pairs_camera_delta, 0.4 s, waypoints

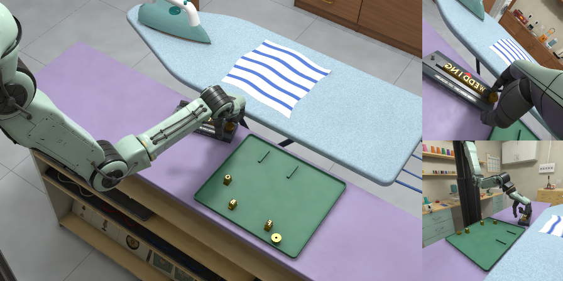R 42 -45 1808, 1 65 76, 38 -71 60, 34, tips 20 20 149, 20 92 150, 7 53 89, -13 49 80. Camera 1408, -1 -65 -76

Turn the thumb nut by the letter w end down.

position x=+15 y=+12 z=-3 rotation rx=+0.0 ry=+0.2 rz=+0.4 grip=-1 thumb thumb_x=+0 thumb_y=+0 thumb_z=+0 index index_x=+0 index_y=+0 index_z=+0 middle middle_x=+0 middle_y=+0 middle_z=+0 ring ring_x=+0 ring_y=+0 ring_z=-1
